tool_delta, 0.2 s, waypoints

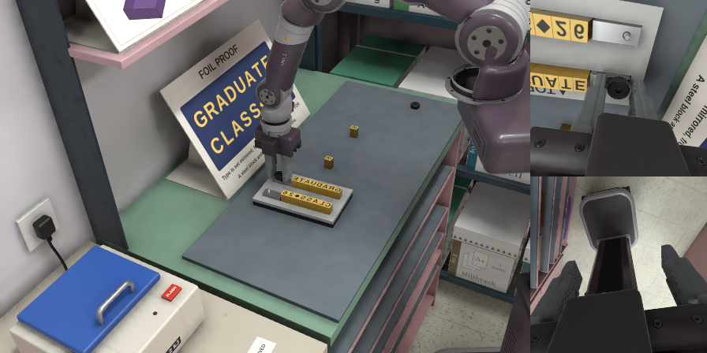R 641 630 1118, 0 100 0, 100 0 -2, 94. L -25 866 1125, -1 100 0, -86 0 50, 30. Base. Camera 1783, -4 61 79, 100 7 0

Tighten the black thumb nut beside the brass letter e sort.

R500500500 L500499499500499443500 B500500500
